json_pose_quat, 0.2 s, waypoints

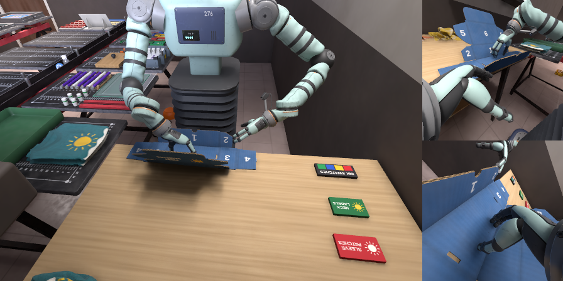R 466 -21 16, 14 0 -99, 3 100 1, 51, tips 12 8 105, 18 72 105, 3 70 105. L 316 167 20, -31 -72 -62, -92 40 0, 81, tips 13 10 103, 18 -89 104, 3 -90 105. Base. Camera 1010 164 562, -76 -11 -64, -12 99 -3
{"right": {"position": [0.466, -0.021, 0.016], "rotation": [0.070, 0.014, 0.997, 0.003], "gripper": 0.051, "thumb": [0.012, 0.008, 0.105], "index": [0.018, 0.072, 0.105], "middle": [0.003, 0.070, 0.105]}, "left": {"position": [0.316, 0.167, 0.020], "rotation": [0.365, 0.494, -0.752, 0.241], "gripper": 0.081, "thumb": [0.013, 0.010, 0.103], "index": [0.018, -0.089, 0.104], "middle": [0.003, -0.090, 0.105]}, "base": [0.000, 0.000, 0.000]}

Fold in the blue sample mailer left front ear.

{"right": {"position": [0.466, -0.023, 0.006], "rotation": [0.064, 0.013, 0.998, -0.002], "gripper": 0.020, "thumb": [0.014, 0.027, 0.102], "index": [0.017, 0.058, 0.104], "middle": [0.003, 0.064, 0.104]}, "left": {"position": [0.317, 0.167, 0.020], "rotation": [0.366, 0.494, -0.751, 0.241]}, "base": [0.001, 0.000, 0.000]}
